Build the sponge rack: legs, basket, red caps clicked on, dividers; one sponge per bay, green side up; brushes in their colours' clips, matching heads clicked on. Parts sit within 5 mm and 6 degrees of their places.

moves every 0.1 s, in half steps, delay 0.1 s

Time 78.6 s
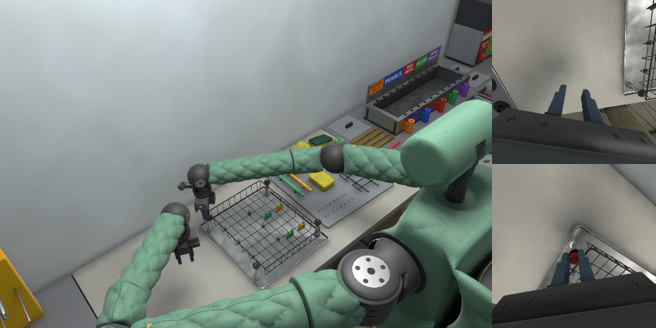C541 R442823539500600500511500599017e569763550 L433799469499600500597501524030e425710348

hold
hold
hold
hold
R504508501
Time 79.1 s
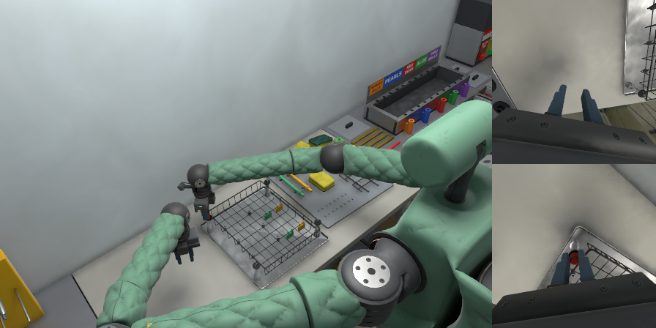C541 R442824539500600500511500599017e569763550 L433799470499600500597501524030e424710348

R503498500500500500513
R503496500
hold
hold
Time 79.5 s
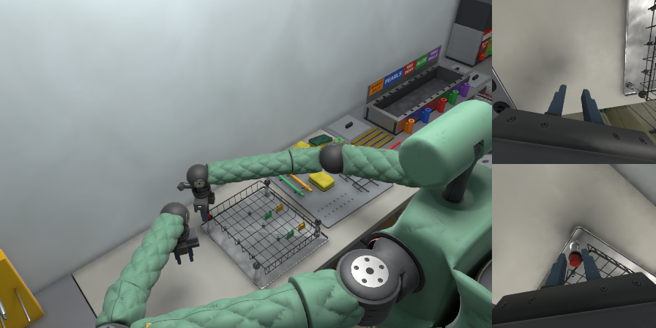C541 R442824540500600500511500599030e569763550 L432800470500600500597500524030e424710348

R506488499
R507466501
R512446507500498500540e491474505
R531438529497496500540e510472523
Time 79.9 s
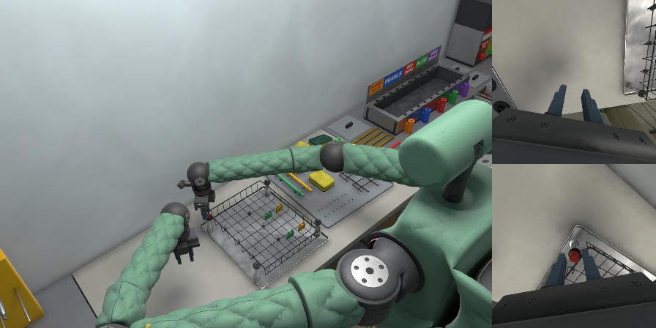C541 R442819540500600500511500599040e569762551 L433799470499600500597501524030e425710347

R550440549497494500540
R566444564496492502527
R570446567494490501500
R573446569496490499500
